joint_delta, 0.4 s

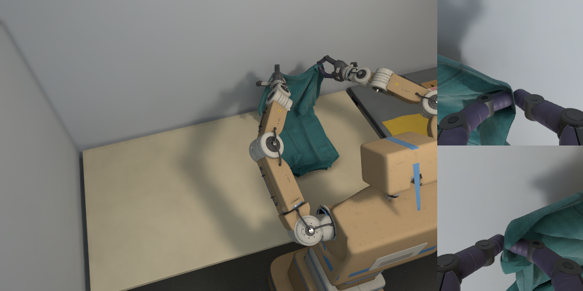R joints 123 14 -115 63 -29 -6 -48, 720 -107 368, 88 32 -35, -35 -7 -93, 0, tips 0 -11 144, 0 5 142. L joints 122 14 -111 59 -30 -4 -52, 724 102 377, 87 -35 -35, 34 -8 94, 0, tips 0 10 144, 0 -4 142. Torso joints 402. Base. Camera -339 654 1409, 58 -15 -80, -28 -96 -3

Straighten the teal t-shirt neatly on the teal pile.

R525510520558438499539500t500525486i500471481 L529512508564446497551500t500476486i500529481
